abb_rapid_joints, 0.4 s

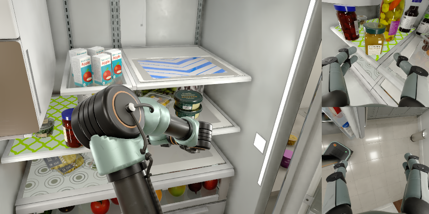R joints 41 124 94 -52 105 -124, 310 -500 1375, 40 5 -92, 58 -78 21, 126, tips 0 -75 146, 12 74 147, -12 74 147. L joints -10 144 121 -109 95 38, 419 569 1246, 4 95 -31, 100 -4 0, 85, tips 0 52 146, 12 -50 146, -12 -50 147. Torso joints 677. Camera -136 171 1696, 78 42 -46, 49 -87 4
T_ROB_R: MoveAbsJ [40.6,123.8,94.2,-52.5,104.6,-124.0], vmax, fine, tool0;
T_ROB_R: g_MoveTo 126.1;
T_ROB_R: Set_thumb [0.0,-74.9,145.6];
T_ROB_R: Set_index [11.5,73.6,146.7];
T_ROB_R: Set_middle [-11.5,73.6,146.7];
T_ROB_L: MoveAbsJ [-10.2,144.1,120.6,-108.7,94.8,38.0], vmax, fine, tool0;
T_ROB_L: g_MoveTo 84.8;
T_ROB_L: Set_thumb [0.0,51.6,145.8];
T_ROB_L: Set_index [11.5,-50.2,146.4];
T_ROB_L: Set_middle [-11.5,-50.3,146.6];
Set_torso [677.3];

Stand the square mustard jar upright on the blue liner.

T_ROB_R: MoveAbsJ [40.6,123.9,94.2,-52.4,104.5,-124.0], vmax, fine, tool0;
T_ROB_L: MoveAbsJ [-9.8,141.3,120.0,-111.1,95.9,36.6], vmax, fine, tool0;
T_ROB_L: g_MoveTo 83.3;
T_ROB_L: Set_thumb [0.0,50.1,145.8];
T_ROB_L: Set_index [11.5,-50.4,146.3];
T_ROB_L: Set_middle [-11.5,-49.3,146.6];
